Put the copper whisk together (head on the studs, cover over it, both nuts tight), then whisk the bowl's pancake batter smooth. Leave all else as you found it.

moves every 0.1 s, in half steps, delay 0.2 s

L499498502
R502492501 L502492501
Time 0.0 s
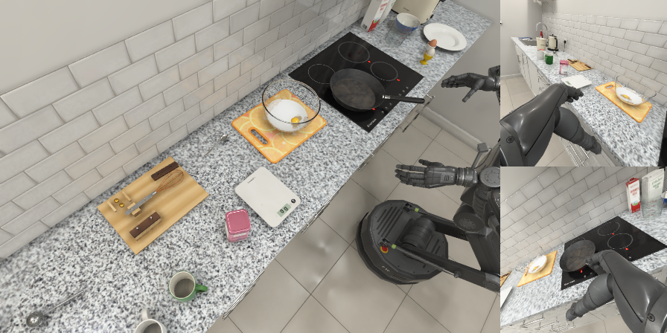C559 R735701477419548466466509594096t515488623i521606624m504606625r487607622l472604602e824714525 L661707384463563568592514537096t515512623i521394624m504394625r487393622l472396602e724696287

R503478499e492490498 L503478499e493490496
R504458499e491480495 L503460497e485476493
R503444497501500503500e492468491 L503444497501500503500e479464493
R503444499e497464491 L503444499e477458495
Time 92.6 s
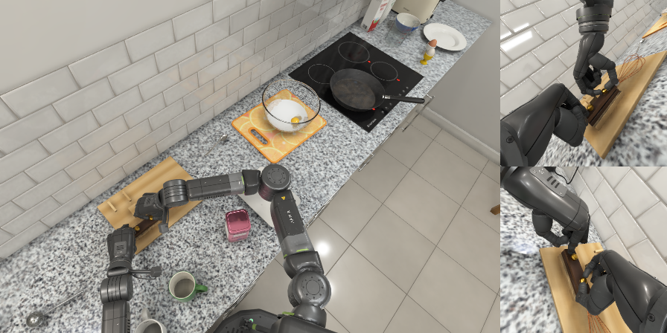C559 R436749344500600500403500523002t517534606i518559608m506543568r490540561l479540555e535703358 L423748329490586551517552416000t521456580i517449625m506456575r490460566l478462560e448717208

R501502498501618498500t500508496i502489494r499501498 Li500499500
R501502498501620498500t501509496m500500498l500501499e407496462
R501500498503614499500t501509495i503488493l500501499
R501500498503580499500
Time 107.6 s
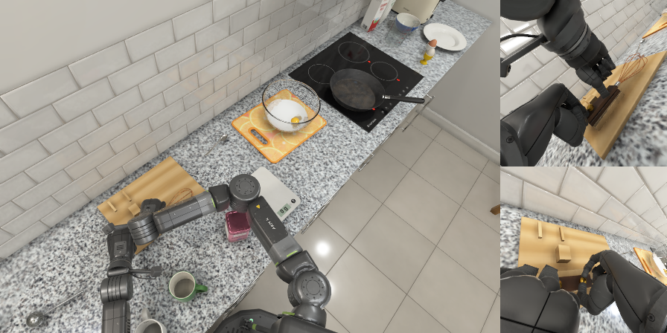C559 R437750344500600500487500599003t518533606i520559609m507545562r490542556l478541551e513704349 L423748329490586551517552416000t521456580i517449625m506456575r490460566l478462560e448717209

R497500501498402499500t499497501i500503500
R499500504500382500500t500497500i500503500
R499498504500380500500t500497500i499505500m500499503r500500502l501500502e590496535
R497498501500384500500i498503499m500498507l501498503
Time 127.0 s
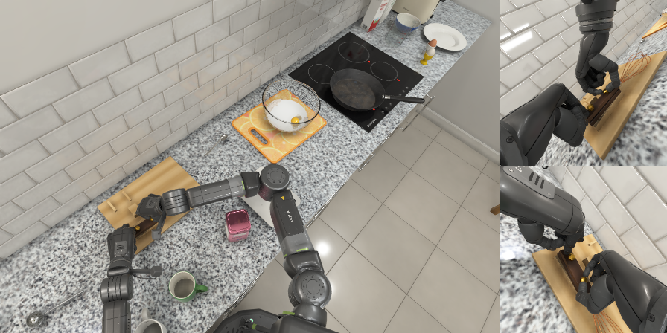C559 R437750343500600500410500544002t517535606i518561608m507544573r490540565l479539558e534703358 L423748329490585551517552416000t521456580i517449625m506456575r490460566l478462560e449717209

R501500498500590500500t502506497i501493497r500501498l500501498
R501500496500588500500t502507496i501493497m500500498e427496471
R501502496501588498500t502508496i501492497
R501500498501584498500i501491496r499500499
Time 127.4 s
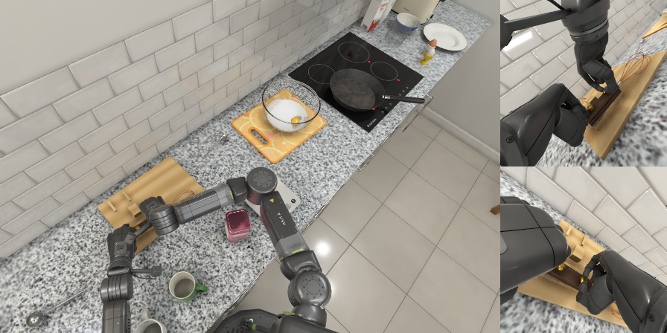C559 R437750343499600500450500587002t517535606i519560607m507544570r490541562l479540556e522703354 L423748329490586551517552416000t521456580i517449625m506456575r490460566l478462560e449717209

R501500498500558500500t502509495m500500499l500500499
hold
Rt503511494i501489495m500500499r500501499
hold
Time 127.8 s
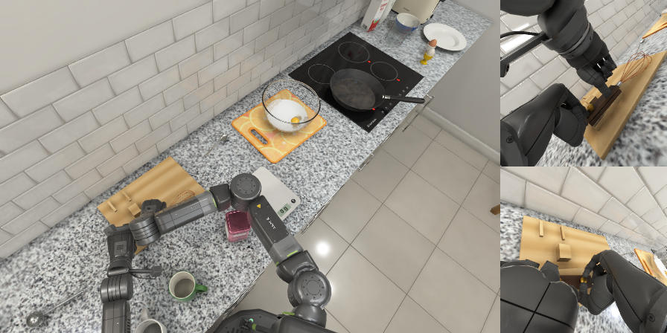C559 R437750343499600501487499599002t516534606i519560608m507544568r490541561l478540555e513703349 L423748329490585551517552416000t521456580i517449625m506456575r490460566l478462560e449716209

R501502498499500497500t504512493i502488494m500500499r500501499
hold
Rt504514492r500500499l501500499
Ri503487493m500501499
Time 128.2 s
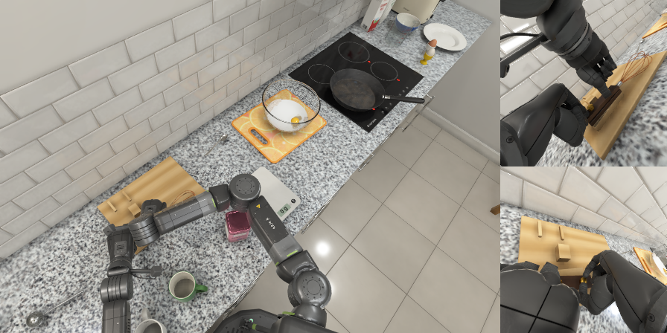C559 R437750343500600500488500599002t516534606i518560608m507544567r490542560l478540555e513703349 L423748329490585551517552416000t521456580i517449625m506456575r490460566l478462560e449716209

R498500499500500500500
Rt504515491i502486492m500500499r500500499
R496500499t502517491i500485492l500501499
Rt502517490i500485491m500500499r500501499
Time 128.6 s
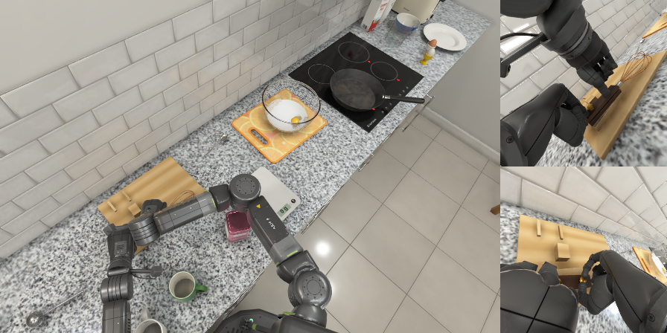C559 R438750343500600501488499599002t518534606i521559608m507544566r490541559l479540554e513703349 L423748329490586551517552416000t521456580i517449625m506456575r490460566l478462560e449717209

Rt503518489r500501499
hold
Rt503515491i501486492
R499500497500498500500t501506497i500494497 Li500503499
R499500497500496500500t499499500i498501500
R499500497500494500500t499498500i497502500
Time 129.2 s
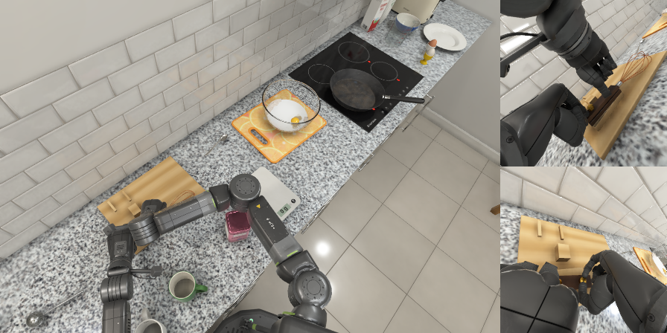C559 R438749343500600501488500599002t518535607i524559608m507544565r490542558l478541553e513703349 L423748329490586551517552416000t521456580i517449625m506456575r490460566l478462560e449717209

R502500501498490499500t500497500i499502500
R500500500498462499500t500497500i499503500
R499500502500428500500t500496500i499504500
R499498502500404500500i499504500m500499502r500500502l500500502
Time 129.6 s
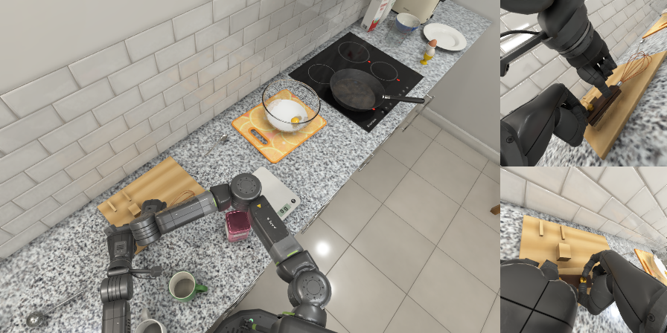C559 R438750343500600500482500598005t517532607i520561608m507544565r490542558l478541553e516703351 L423748329490586551517552416000t521456580i517449625m506456575r490460566l478462560e449717209

R499498502500398500500i499502500m500499505r500500503l500500503e585496535
R497498501500396500500m500500506r500498506l500498505
R496498501499400502500m500500505l501498503
R496496501499430502500t501500500m499500504l501499503
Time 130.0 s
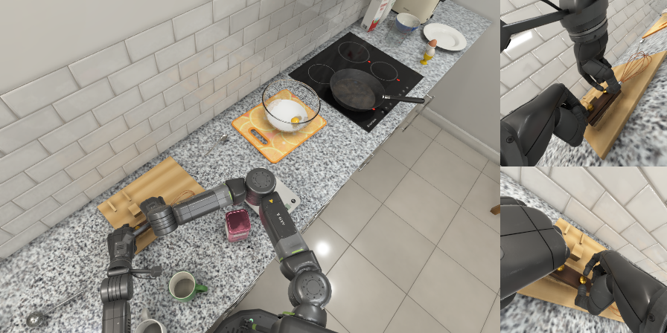C559 R438750344501600500428501570010t517529607i518565608m507543569r490542561l478541555e530703357 L423748329490586551517552416000t521456580i517449625m506456575r490460566l478462560e448717209

R496498501499468502500r500500502
hold
hold
R498500499500500500500 Li501504498
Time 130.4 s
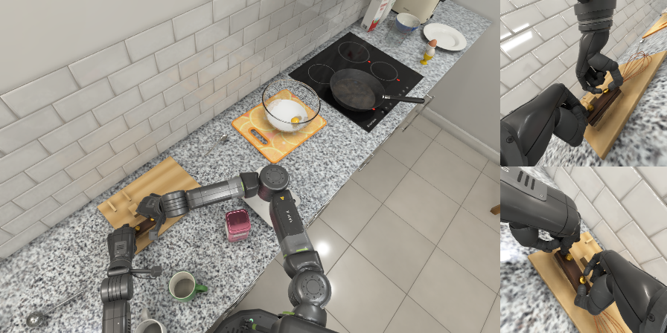C559 R437749344500600500407500536010t517529607i518565608m506543574r490540565l479539559e535704358 L423748329490586551517552416000t521456580i517449625m506456575r490460566l478462560e448717209

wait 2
R499502497500502500500t500505500i500494500
R497504495500504500500
R497504495500506500500i500494500
R499502497i500499499
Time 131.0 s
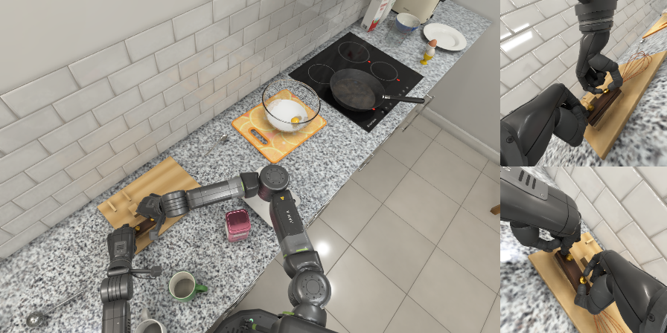C559 R437750344500600500407500537004t518533607i518561609m506543574r490541566l479539559e535704358 L423748329490585551517552416000t521456580i517449625m506456575r490460566l478462560e448717209

R501500498500504500500t500501500
R500500500500510500500t500501498i501494497
R498500499500530500500t501509494i503486493m500500498r500500498l500500498
R499500497500552500500t502516490i504480488m501500497r500500497e468494490
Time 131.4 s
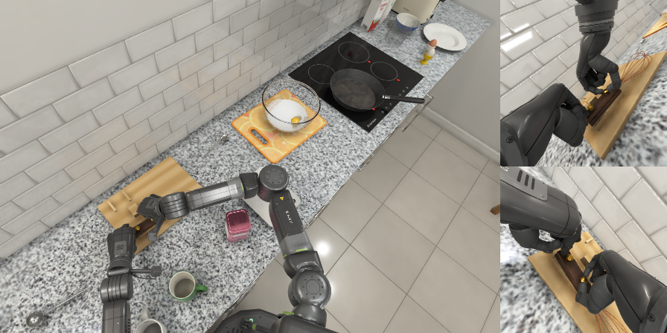C559 R437750343500600500409500541002t518535606i518561608m506543574r490541566l479539559e535704358 L423748329490585551517552416000t521456580i517449625m506456575r490460566l478462560e448717209

R499500496500568500500t503519488i504480486m501500497l501500497 Li500503498
R499500496500572500500t503520488i503479486m500500497r500500497
R501500498501572498500m500500497r500500497l501500498
R501500498501568498500m500500497r500500497l500500498
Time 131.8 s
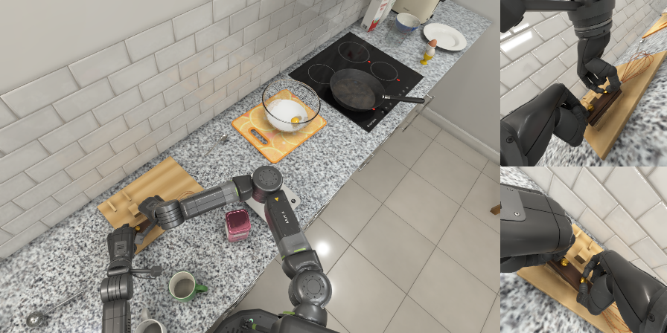C559 R437750343499600500431500573002t515534606i519559608m507543570r490540562l479539556e528703356 L423748329490586551517552416000t521456580i517450625m506456575r490460566l478462560e449716209

R500502500501546498500t506520487m500500497r500500497l500500498e464496487
hold
R500502500500506500500m500500497r500501497l500501498
hold
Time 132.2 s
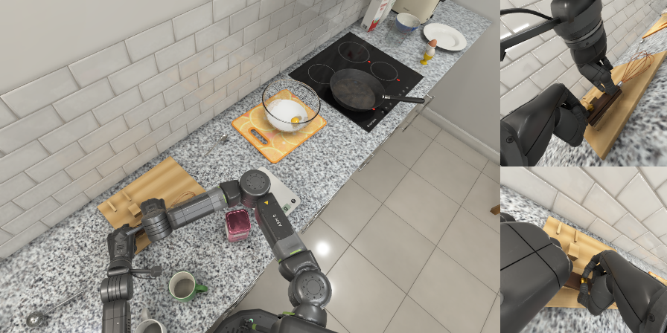C559 R437750343500600500457500591002t515534606i519559608m506543566r491540559l479540554e520703353 L423748329490585551517552416000t521456580i517449625m506456575r490460566l478462560e448717209

L497528495
Rm500501498r499501499l500501499
R500500500501498498500t504511494i502488494m500501499r500501500
R500500500501496498500t500500501i500499500m500500501r500500501l500500501
R500500500500496500500t500499500i500501500r500499501l500499501
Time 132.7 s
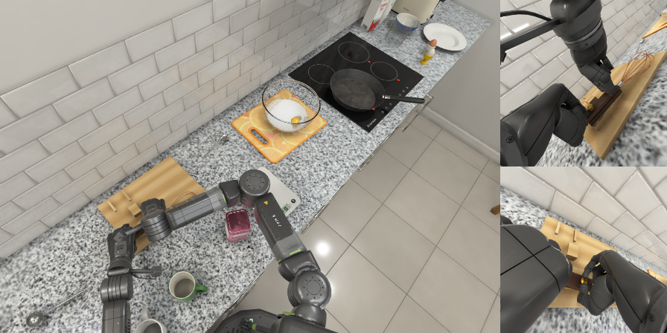C559 R437750343500600500458500591002t515534606i519559608m506544563r490542557l478541552e520703353 L423748329490586551517552416000t521456580i517449625m506456575r490460566l478462560e448717209

R500498500500494500500t499498500i499502500
R500498500500474500500t499497500i499503500
R500498500500438500500t499497500i499503500
R497498501500406500500t501497500i499505500m500499504r500500502l501500502 Li500503499
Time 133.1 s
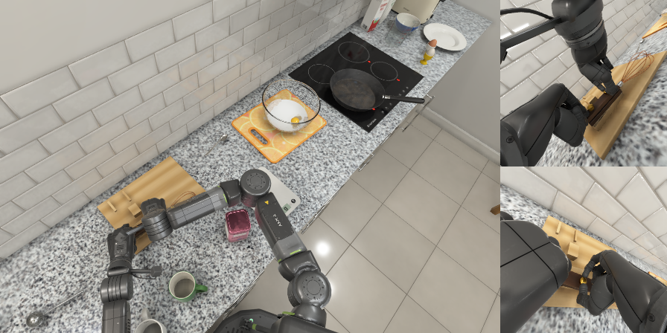C559 R438750343500600500452500588005t515532606i519561609m506544565r490541558l478540553e522703354 L423748329490586551517552416000t521456580i517449625m506456575r490460566l478462560e448717209

R497498501500392500500t502498500m500500506l500500503
R496496501499412502500t503499500i500502499m500500506r500501504l500499503e556498516
R498496499499450502500i500500499m500500505r500500504l500500502
R496498499r500500504l500500502
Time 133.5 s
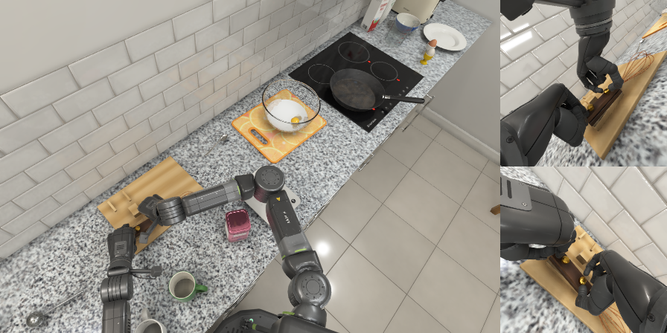C559 R438750344501600501410500543010t516529607i518565608m506543570r490541560l478540555e534704358 L423748329490586551517552416000t521456580i517449625m506456575r490460566l478462560e448717208

Rm500500502 L497528495496500499500
Rr500500502l500500502
R498498499 L499530497
Rr500499501
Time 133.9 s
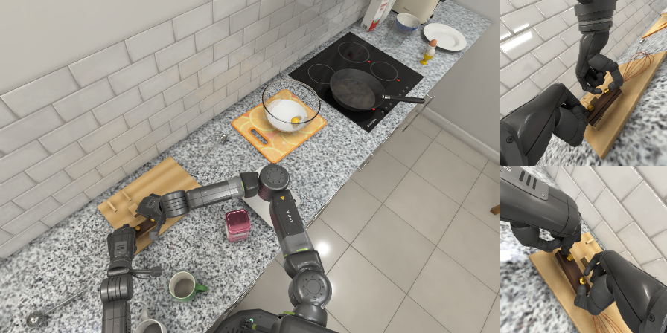C559 R437750344500600500407500536010t517529607i518565608m506543574r490541564l478540558e535703358 L423748329490585551517552416000t521456580i517449625m506456575r490460566l478462560e449717208

Rt500503500i500497500r500499501l501499501 Li500504498
R499502496t500505500i500495500l501499501 Li500504498
R500504494500504500500
Rt500503500i500495500
R499502497500506500500i500495500
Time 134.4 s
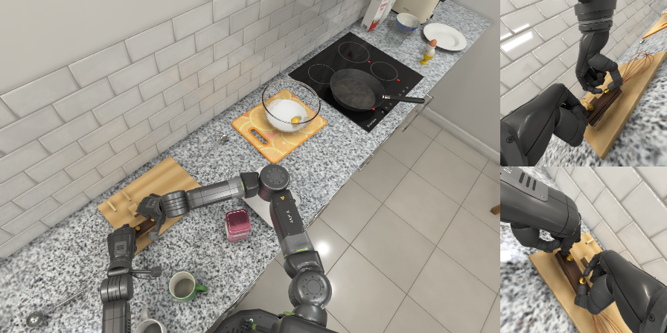C559 R438750343500600500407500537005t517532607i518562608m506543574r490540566l479539559e535703358 L423748329490585551517552416000t521456580i517449625m506456575r490460566l478462560e449717209

Rt500502500i500500499
R501502498500510500500t500498499i500499499
R501502498501530498500t501506496i502491495m500500499r500501499l500500499
R501502498501554498500t502514492i503483491m500500497r500500497l500500497
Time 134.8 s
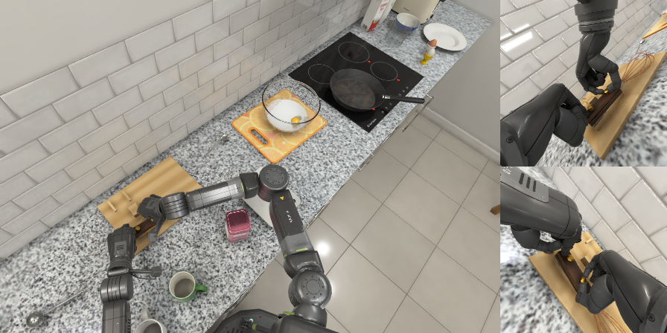C559 R438750343500600500408499540002t517534607i518561608m506543574r490540566l479539559e535703358 L423748329490585551517552416000t521456580i517449625m506456575r490460566l478462560e449717209

R501502498500568500500t503520488i505479486l501500497 L497530495
R501502496500572500500m500500497r500500497e450496484 Li500503499
R501502498500572500500i503478485m500500497r500500497l501501498
R501502498501568498500i504478486m500500497r500500497l500500498
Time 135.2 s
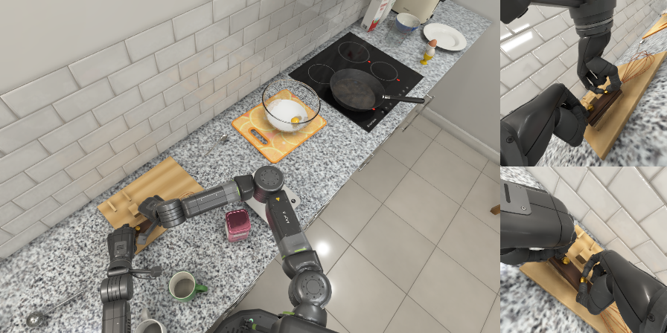C559 R438750343499600500427499568002t515534606i519560608m506543571r490540563l479539556e528704356 L423748329490585551517552416000t521456580i517450625m506456575r490460566l478462560e449717209

R501502498501546498500t507520487m500500497r500500497l500500498
R501502498501524498500m500500497r500500497l500500498
hold
Rt509521486m500500497r499501498l500501498
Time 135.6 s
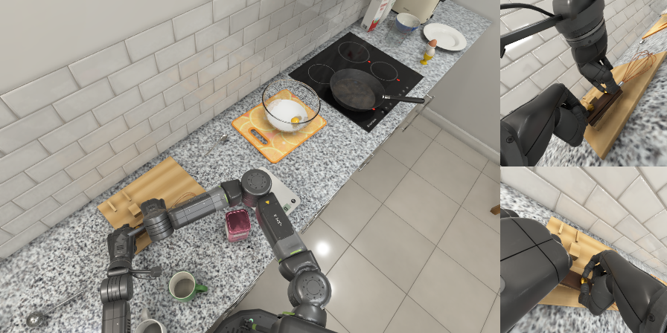C559 R438750342500600500457500590001t512534606i519559608m507543567r491540560l479539554e520703353 L423748329490585551517552416000t521456580i517449625m506456575r490460566l478462560e449717209

hold
R499502502500496500500
R496502505500490500500t510521486m500501499r500501499l500501499
R493502508500486500500
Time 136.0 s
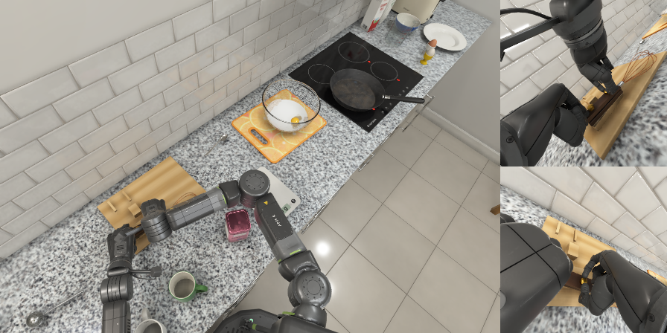C559 R438750342500600500458500591001t512535606i519559608m507543564r490541557l479540552e520704353 L423748329490585551517552416000t521456580i517449625m506456575r490460566l478462560e449717209

R491502510500484500500
R490502512500482500500m500501499r500502499
R488502513500482500500 Li501505498
R488502511500486500500
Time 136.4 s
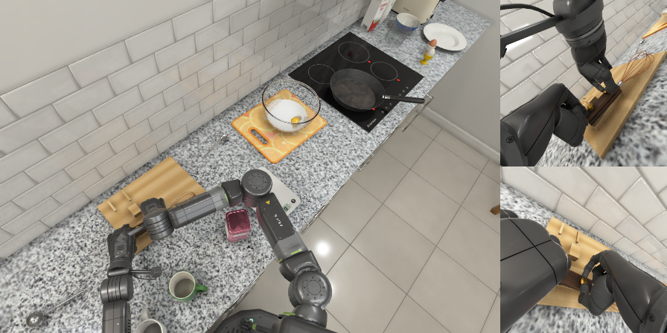C559 R437750343500600500449500586002t513534606i519559609m507544563r490541557l478541551e522704354 L423748329490585551517552416000t521456580i516448626m506456575r490460566l478462560e449717209

L499528497i501506498
hold
L499530497
Li501507497
